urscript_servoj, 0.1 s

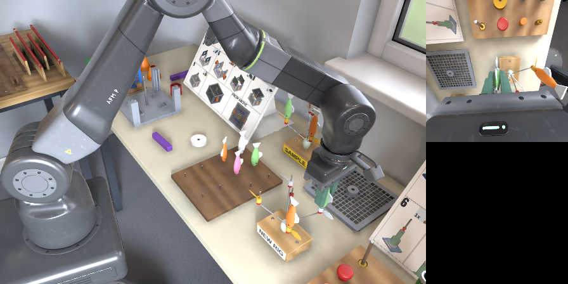R joints 12 46 74 0 59 62, 597 -184 929, 0 0 -100, -96 -27 0, 13. Torso joints 468. Base. Camera 168 -626 1548, 28 72 -64, 93 -36 1
servoj([0.2156, 0.8114, 1.2943, 0.0017, 1.0348, 1.0843])
rq_move(225)
set_torso([0.468])
set_base([0.000, 0.000, 0.0000])

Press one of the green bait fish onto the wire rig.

servoj([0.2150, 0.8096, 1.2917, -0.0011, 1.0406, 1.0878])
rq_move(255)
